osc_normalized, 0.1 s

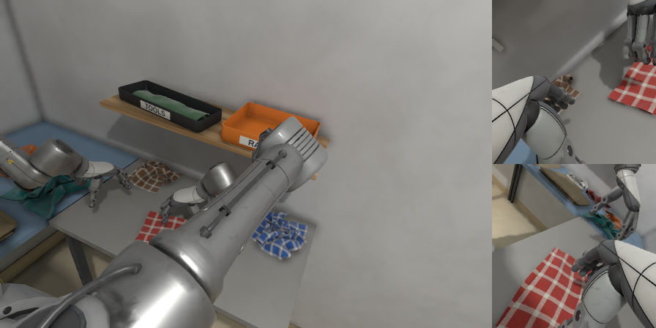R 589 -2 67, -1 3 -100, -24 97 3, 86, tips 10 1 134, 24 103 136, 6 104 136, -11 105 131. L 549 242 104, 4 -1 -100, -98 17 -4, 104, tips 9 10 133, 25 -112 135, 6 -113 135, -11 -113 131. Base. Camera 62 -352 752, 78 25 -57, 38 -91 13

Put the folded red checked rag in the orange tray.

[0.001, 0.001, -0.022, 0.000, 0.000, 0.000, -0.33, 0.003, 0.020, 0.000, -0.005, -0.014, 0.000, 0.000, -0.020, 0.000, 0.000, -0.021, 0.000, 0.000, 0.000, 0.000, 0.000, 0.000, 0.000, -1.00, 0.000, 0.000, 0.000, 0.000, 0.000, 0.000, 0.000, 0.000, 0.000, 0.000, 0.000, 0.000, 0.000, 0.000, 0.000]
